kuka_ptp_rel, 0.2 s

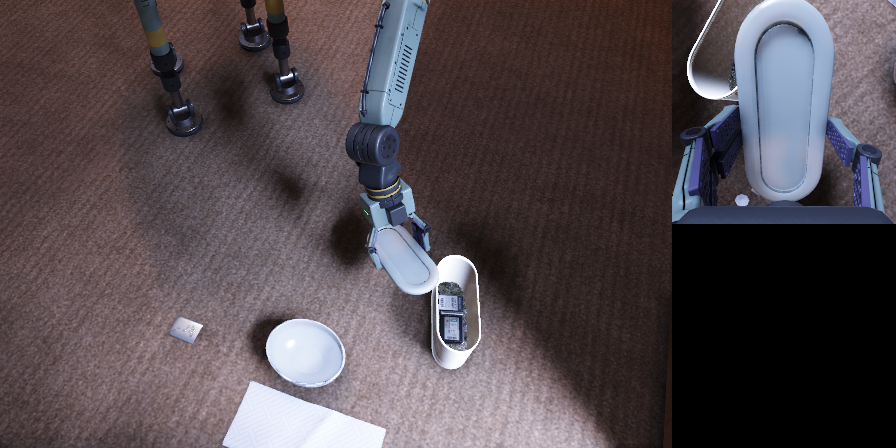R joints -57 103 126 104 -68 -42 -60, 778 147 150, 38 10 -92, 3 -100 -9, 86. Torso joints 110. Camera 1216 -161 1039, -51 21 -83, 40 92 -2

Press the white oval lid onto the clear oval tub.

PTP_REL {A1 2.59, A2 -1.35, A3 -0.85, A4 -8.91, A5 -10.74, A6 -1.08, A7 18.93}
GRIP(76.9)
SET_torso({t1 0.9})
